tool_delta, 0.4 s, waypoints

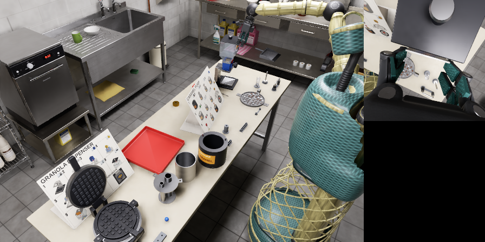R 421 887 1878, -19 98 -1, 42 10 90, 79. Base. Camera 2077, -1 66 75, 100 1 0

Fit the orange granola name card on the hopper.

R500501509500500500489 B500500500
